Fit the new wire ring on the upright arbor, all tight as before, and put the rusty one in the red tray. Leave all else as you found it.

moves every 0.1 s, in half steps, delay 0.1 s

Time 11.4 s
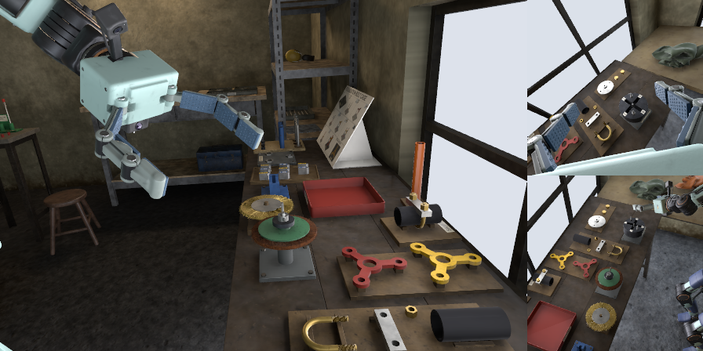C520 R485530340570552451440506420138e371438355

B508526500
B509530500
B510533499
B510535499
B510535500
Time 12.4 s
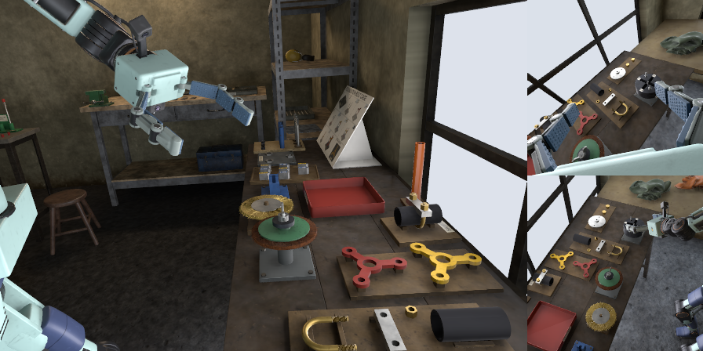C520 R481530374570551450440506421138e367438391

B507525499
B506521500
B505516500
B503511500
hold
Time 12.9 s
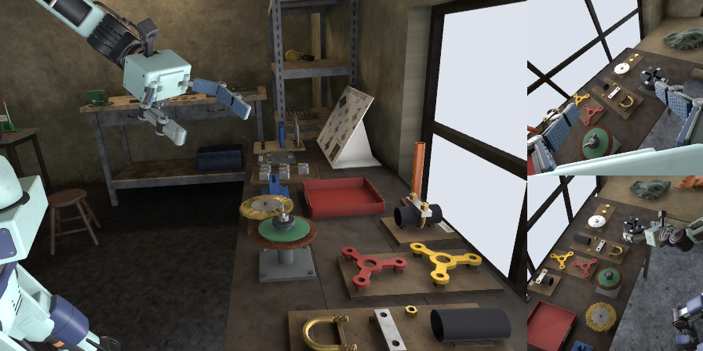C520 R479530388570551450439506421138e365438404

hold
hold
hold
hold
hold
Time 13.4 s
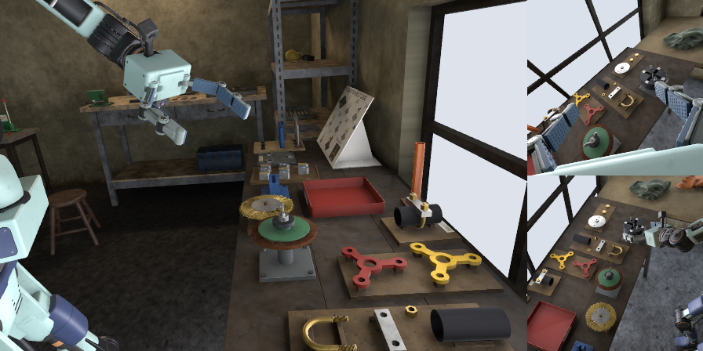C520 R479530389570551450439506421138e365438405

R501500498503502499500
R501502498508506497500
R501506496513512494500
R502508494518518492500
R504510491523526490500
R504512491529532486500
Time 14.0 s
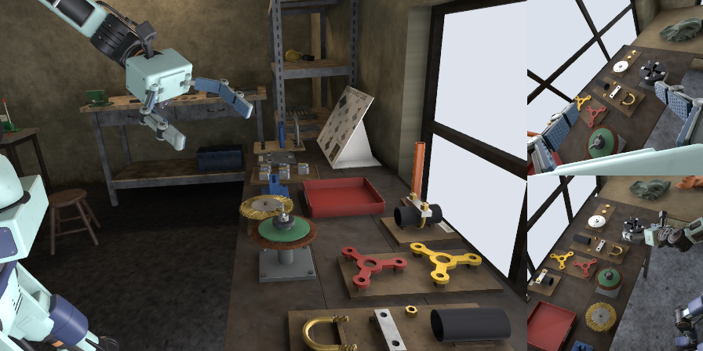C520 R479531388568553449433516427138e367438405

R504514491534536483500
R504516489538542480500
R504520489541548477500
R504524491546554475500
R502528494550560472500
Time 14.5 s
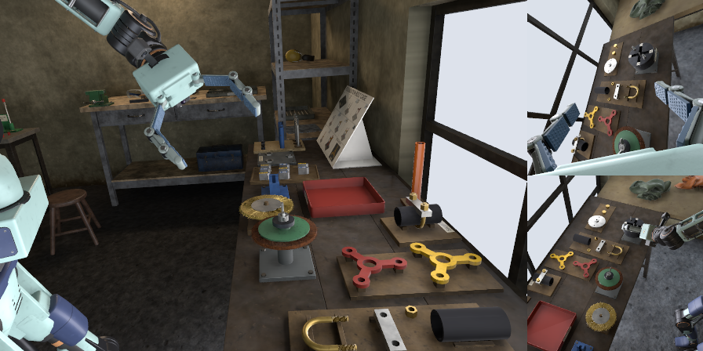C520 R480534385559559445419543460138e373439406

R501530496548564470500
R503532499548570470500
R502534501551574468500
R502536505552578467500
R503538510549582468500
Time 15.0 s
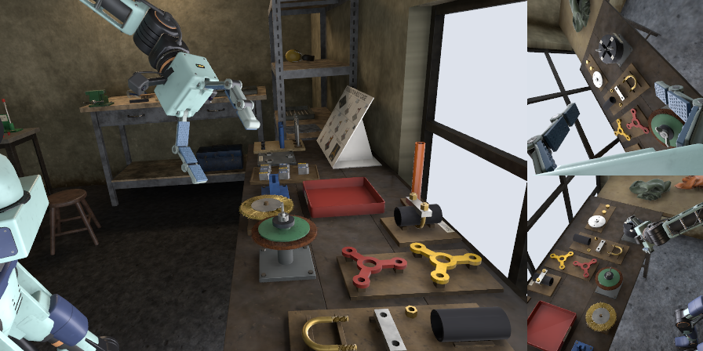C520 R481543384541572444439567541138e383441408

R503538514547586467500
R503540519545588466500
R506538524544590470500
R506538528541590471500e544518498
R509538531540592475500
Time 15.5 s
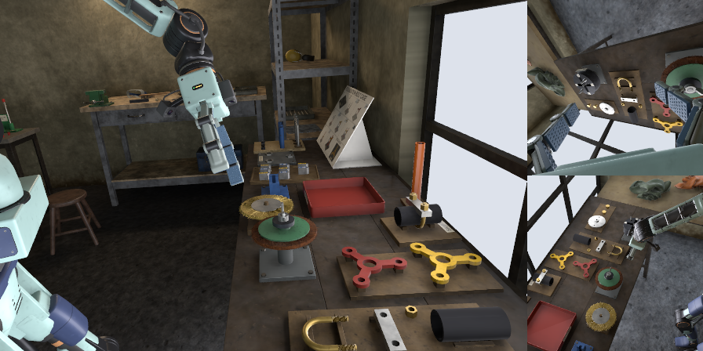C520 R482553389523585453515545588138e394445410

R510536534537590478500
R511532537534588479500
R513530537531586482500
R515528538529584486500e534520496
R517526539526578489500e533518493
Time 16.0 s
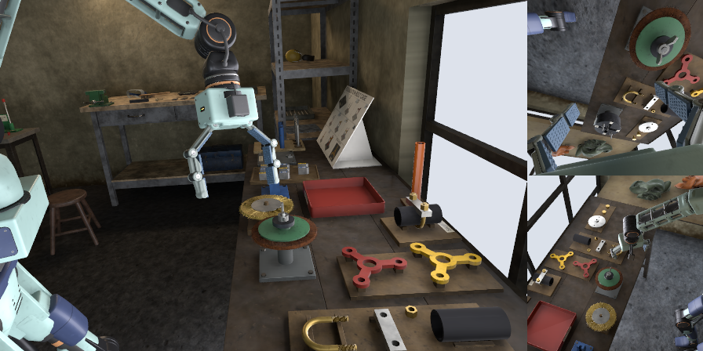C520 R485563398509595470586508550138e405450411

R516522536523574490500e527518496
R516520536523570492500e524516499
R517518534519564495500e524516499
R518514531517556496500
R514512529516550498500
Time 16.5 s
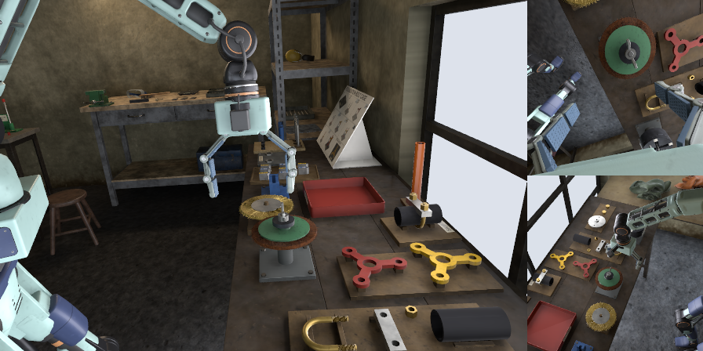C520 R490569408502599487599496484138e413455410

R512510524513542499500
R510508519511534500500
R509506514508526501500
R506504511506518500500
R504502506504510500500
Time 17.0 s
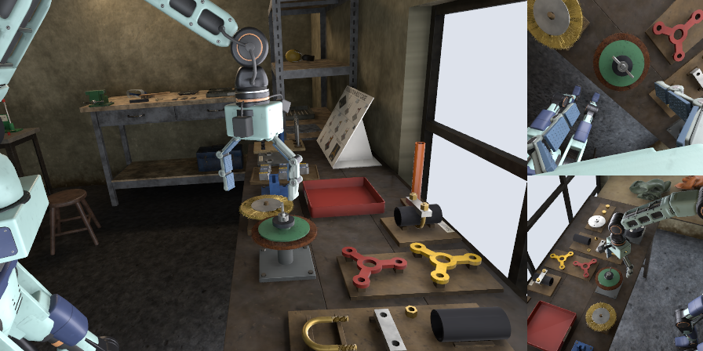C520 R493571414500600498586499448138e417458410

hold
hold
hold
R509512504500500500460
R517522507500500500460
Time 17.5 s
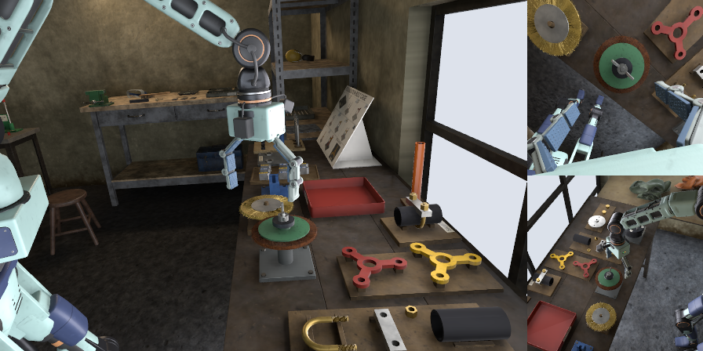C520 R494572415500600500583500444138e418458410

R513520505500500500460
R503510503500500500460
R500510500500500500460
R500520500500500500460
R500524500500500500460
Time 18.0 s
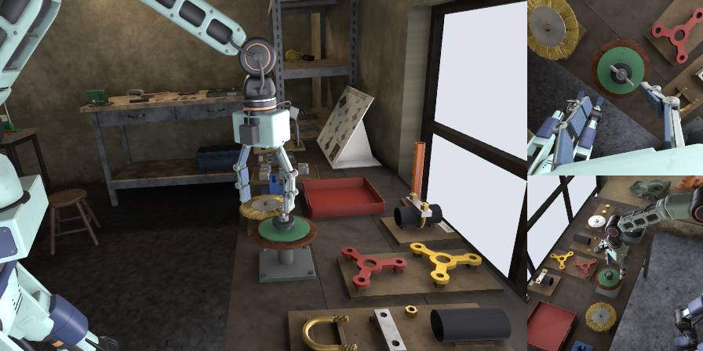C520 R496576416500600500583500444089e421461411

R501520498500500500460
R507520488499500502460
R520522476500500504460e524524482
R541522477502500505464
R558520488
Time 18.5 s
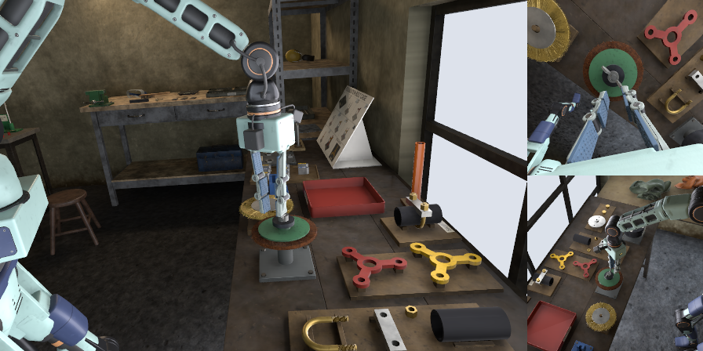C520 R500577413503600499583497444019e423463410

R566516519
R556516548
R524516570
R489516577500500500500
R454514562
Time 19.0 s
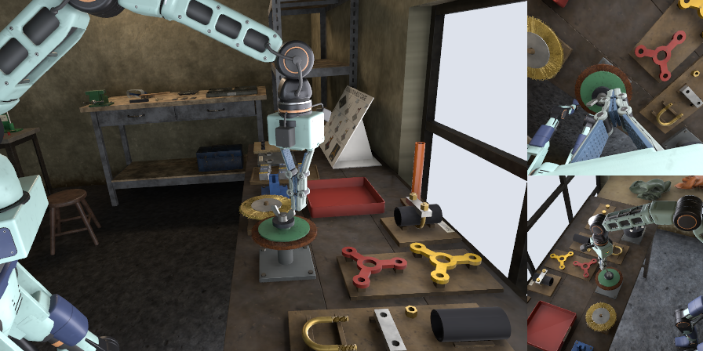C520 R513578419500600500583500444000e432474412

R439498530
R431494495
R440498466
R467500442
R493500429
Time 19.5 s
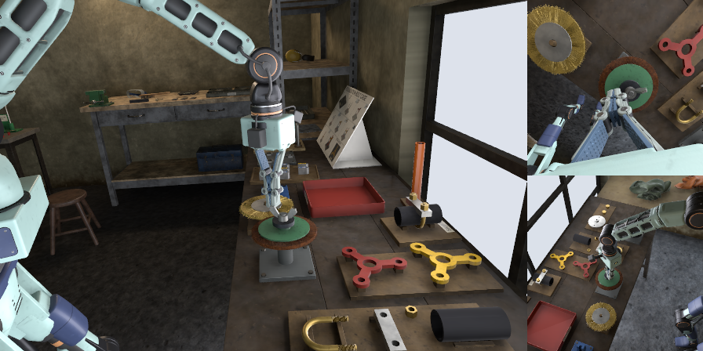C520 R498579424501600500583499444000e423464415

R530500434e520514465
R555500453
R570500486
R569500521
R548500553
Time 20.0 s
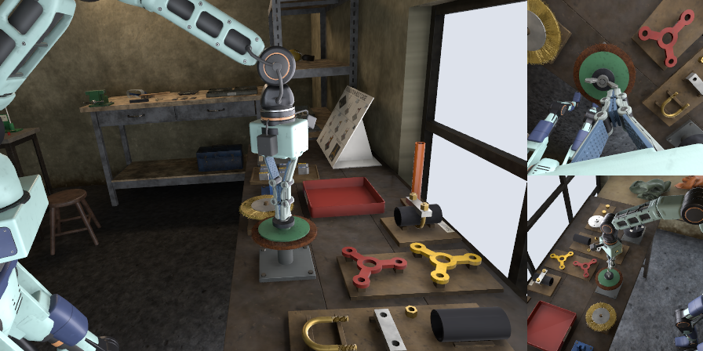C520 R506579411500600500583500444000e429469408

R524500570
R488498570
R456500558
R435498528
R428498498
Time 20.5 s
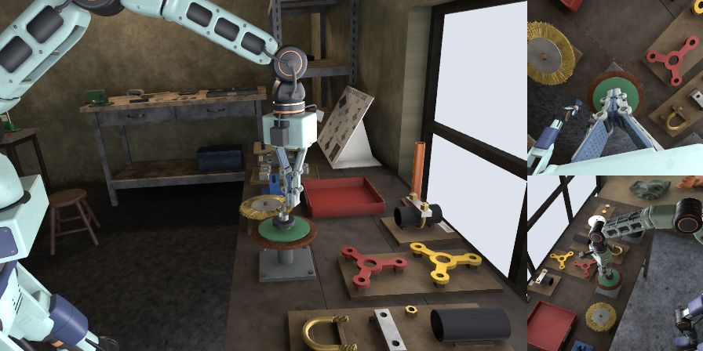C520 R510579425500600499583500444000e430471416

R440498461
R464500439
R498500428
R530500434e520516465
R557500458
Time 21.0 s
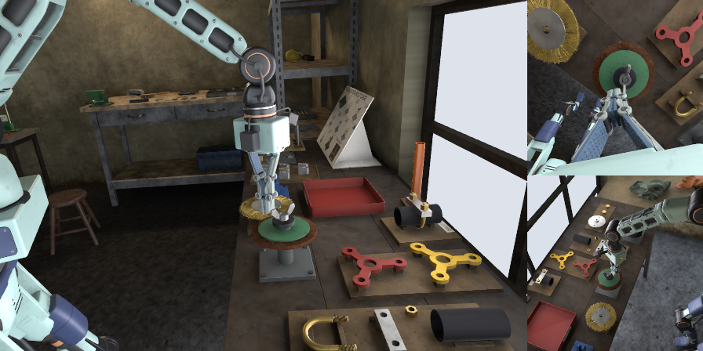C520 R497579417501600500583500444000e422463412

R571500483
R567500522
R551502552
R519500572
R487500572
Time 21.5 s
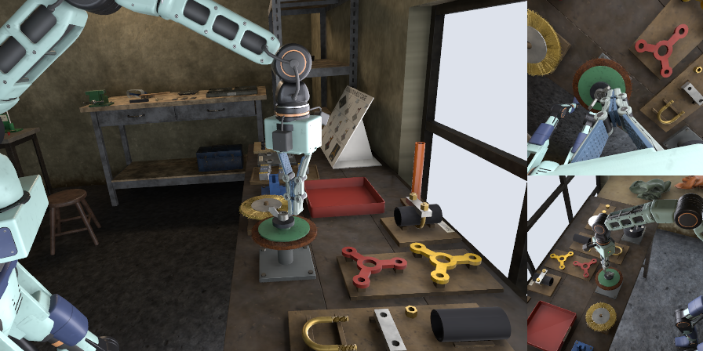C520 R512579416499600500583500444000e432473411

R453498555
R435498528
R429498494
R440498461
R467500436
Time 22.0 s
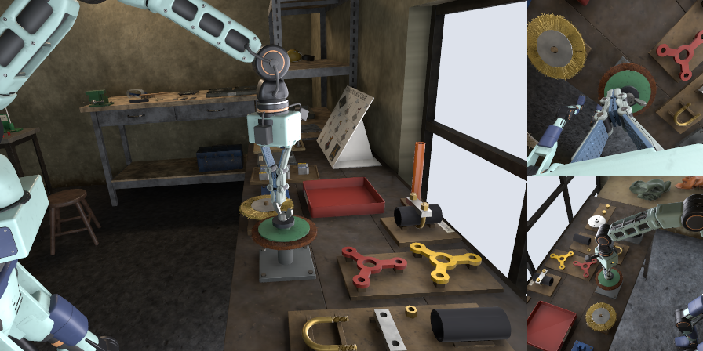C520 R501579427501600500583499444000e425466416

R498498428
R532500435
R558500456e538536474
R572502487
R569500522
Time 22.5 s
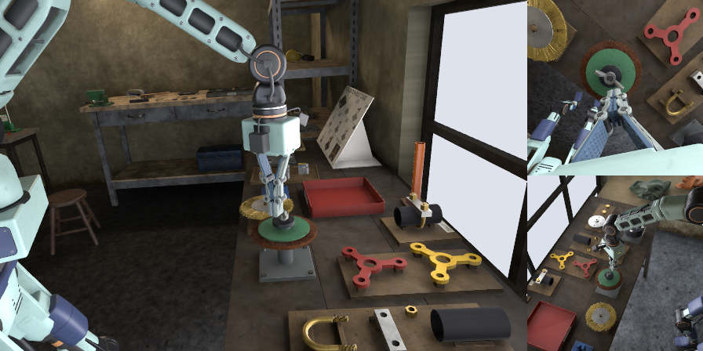C520 R502578412500600500583500444000e426466409

R545500556
R520500570
R484500569
R453498555
R434498526
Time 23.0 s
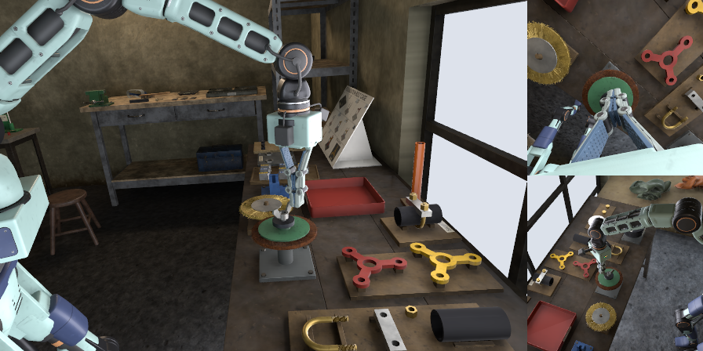C520 R512578422500600500583500444000e431473415

R427498495
R443498458
R467498436
R501500427
R534500436
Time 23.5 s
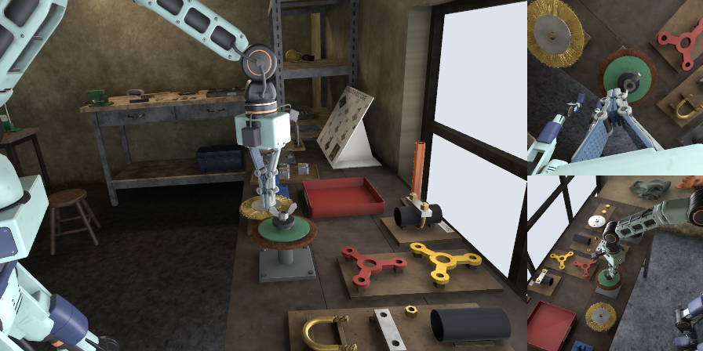C520 R496578420501600500583499444000e422462413

R560502461
R572502487
R564500527e541546505
R548500553
R525500561
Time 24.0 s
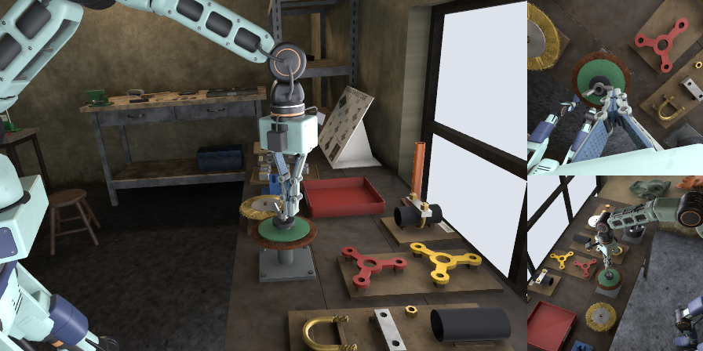C520 R509578413499600500583501444000e431471410

R502500556
R492500531
R496500511
hold
hold
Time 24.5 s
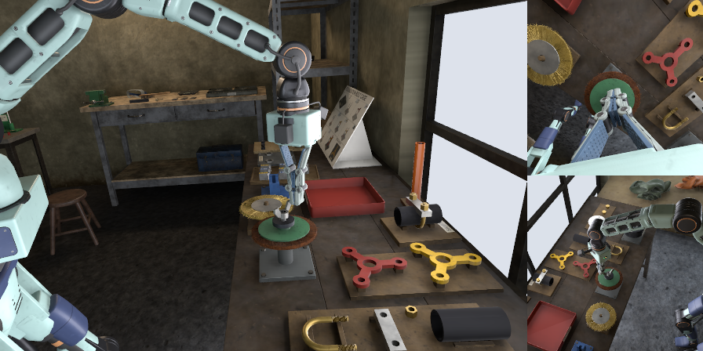C520 R512578424500600500583500444000e432474415

R491482494
R481468488500500500535
R466476478
R456496474502500501500
R471512482
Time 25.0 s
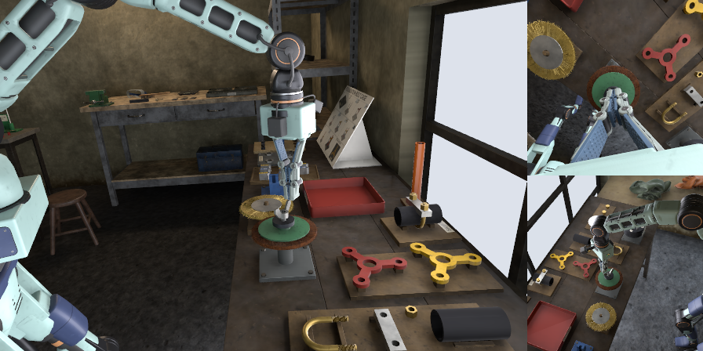C520 R508574421500600500583499444004e428469413

R490520494499500502523
R500516500
R500508500
R500518500
R499532502500500500460
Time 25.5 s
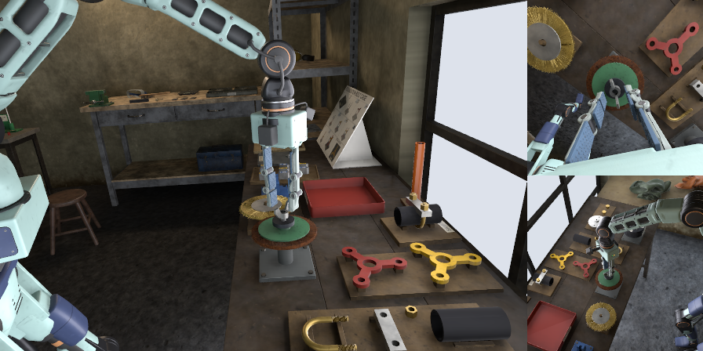C520 R504577419500600500583500444039e427467412

R499526502
R500508500
hold
hold
hold
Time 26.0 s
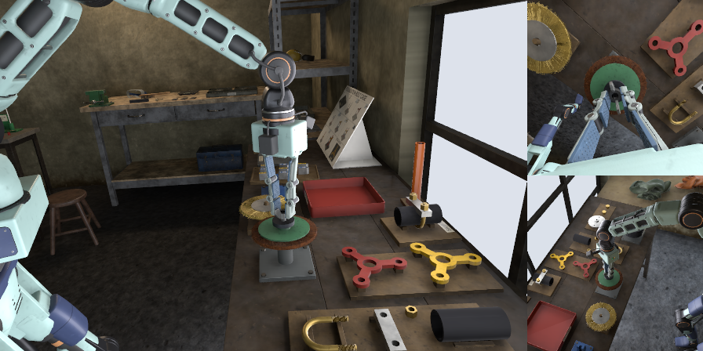C520 R504581419500600500583500444022e428469413

hold
hold
R500476500
R501452503
R510436513501496498500
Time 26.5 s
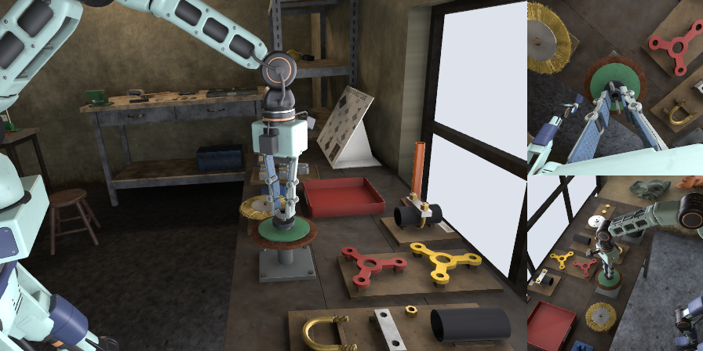C520 R504581419499600500583501444022e428469413

R523442528501494496500
R535496542500494500500
R527516530499496502500
R508510512
hold
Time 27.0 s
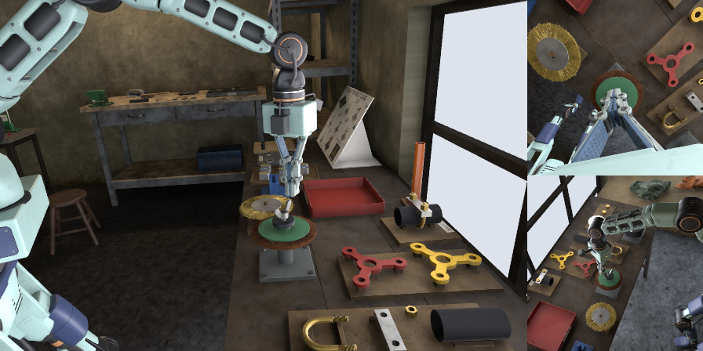C520 R510574426499600500585500448000e430471415

hold
hold
R478500474500506500535
R461504452500512500500
R468512462500510500500
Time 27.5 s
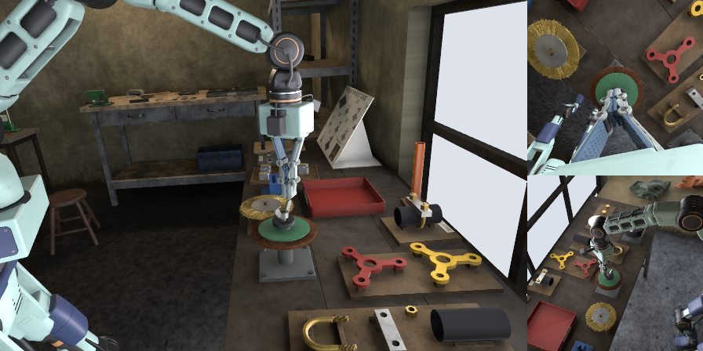C520 R507574422500600500583500445002e428469415

R490520487500504500532
R500518500
hold
hold
R500502500
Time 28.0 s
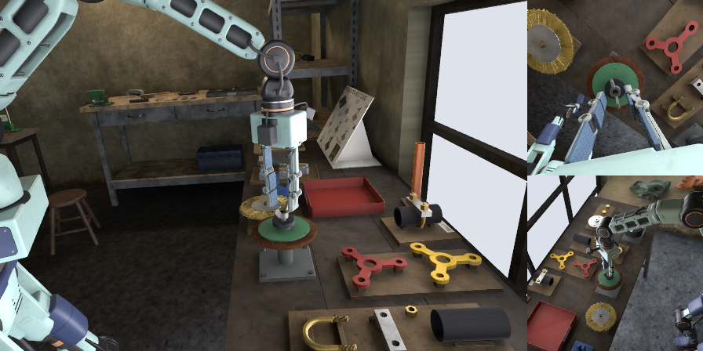C520 R504577419500600500582500442039e427467413

R502518501
R500532500500500500461
R500526500
hold
R500500500
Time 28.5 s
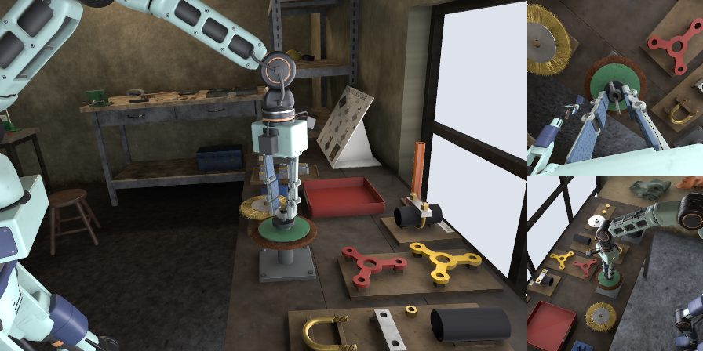C520 R504581419500600500582500442025e428469414

hold
hold
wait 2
R500498500
R500492500
R500488500
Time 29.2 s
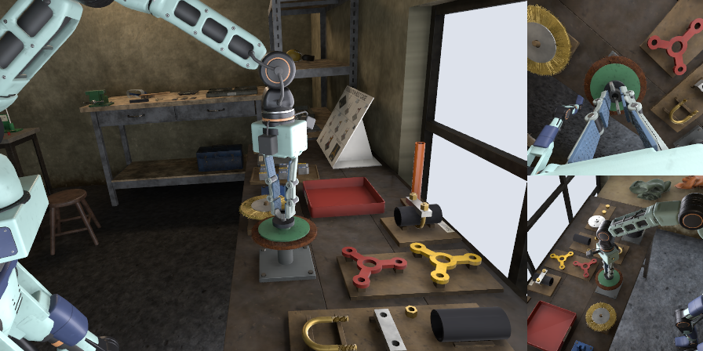C520 R504581419500600500582500442022e428469414

R500482500
R500498500
hold
hold
hold
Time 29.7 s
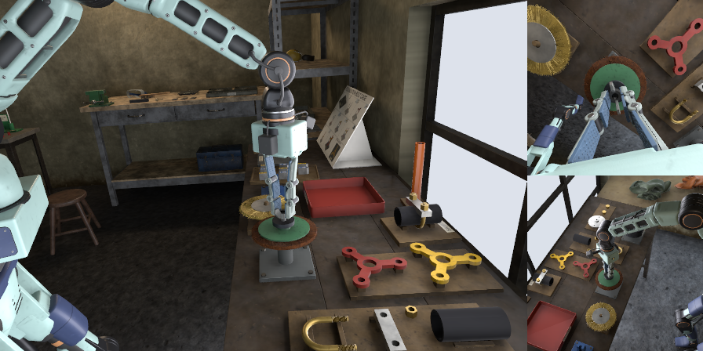C520 R504581419500600500582500442022e428469414

hold
hold
R500498500500476500500
R500498500500430500500
R500498500500398500500
R500498500500388500500
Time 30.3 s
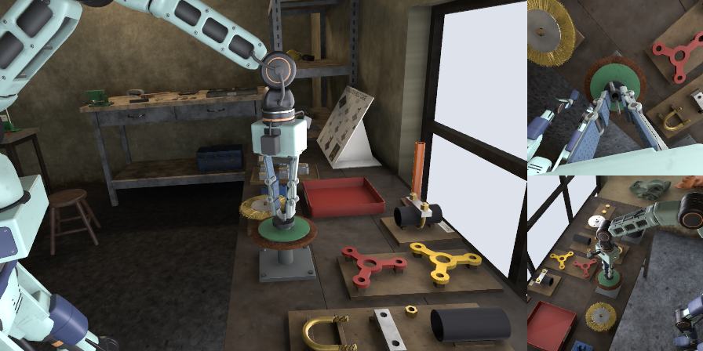C520 R504581419500600500593500463022e428469412

R500498500500390500500
R500498500501390498500
R501500498502390501500e505504461
R502500501502388501500
R502500501500388500500
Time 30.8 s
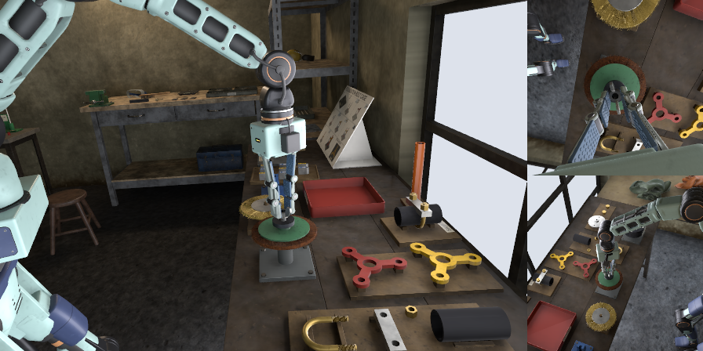C520 R504581419500600500579500561022e429469404

R502498501501388498500
R502496501500414500500
R502492501500460500500
R502490501500490500500
R502488501
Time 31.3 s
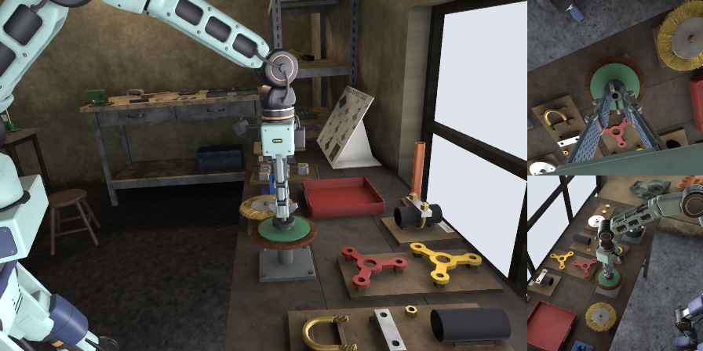C520 R504581419500600499509501600022e430470398

R500490500
hold
hold
hold
R501478503500508500500
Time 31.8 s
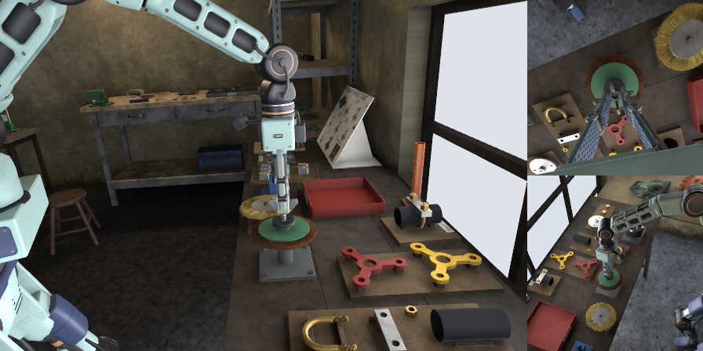C520 R504578419500600500509500600022e429469398

R504458506500516500500
R514464518500526500500e500500511
R524484531500534500500e514516518
R532508540499536502500
R534522545500536500500
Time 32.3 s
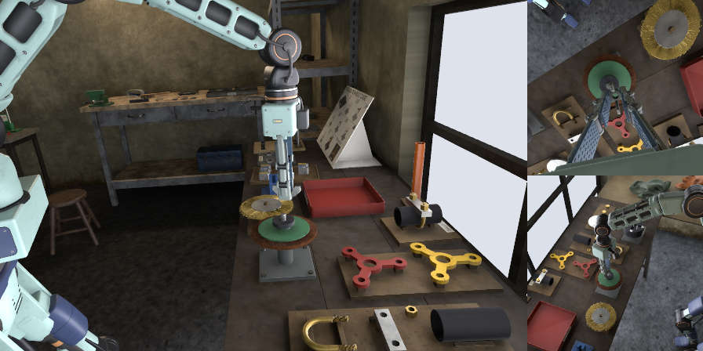C520 R507572423500600500527500596022e429469400

R532530545500536500500
R531534542499538497500
R530534540499538497500
R528530539501538498500
R527530536501536498500
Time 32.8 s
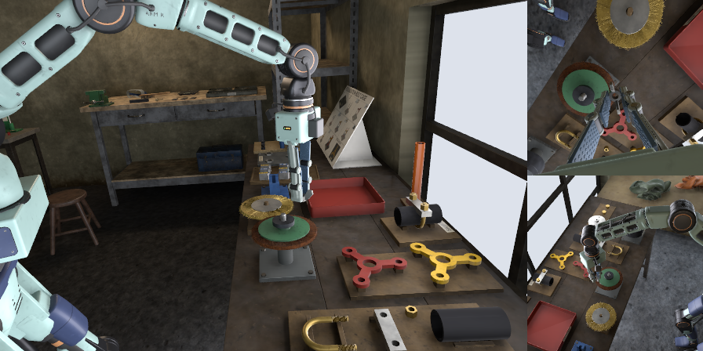C520 R516580435499600499558501581022e437481410

R526532534500536500500
R523544530500536500500
R518558526501536498500
R511576517501536498500
R507588509501536498500
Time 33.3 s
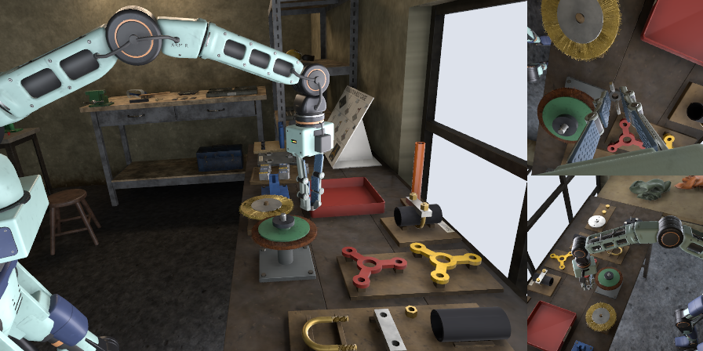C520 R522591443499600499582501557022e443494419

R505582504501532498500
R501566503501526498500
R500546500501516498500
R500532500501506498518
R500514500
